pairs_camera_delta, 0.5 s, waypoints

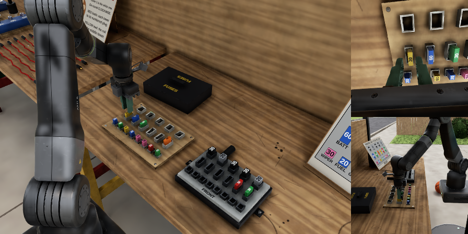R -182 -36 1179, 1 77 64, 71 45 -54, 22. Base. Camera 795, -1 -77 -64

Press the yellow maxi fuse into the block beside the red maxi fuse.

position x=+0 y=+15 z=+13 | base forward=+0 left=+0 turn_left=+0.0
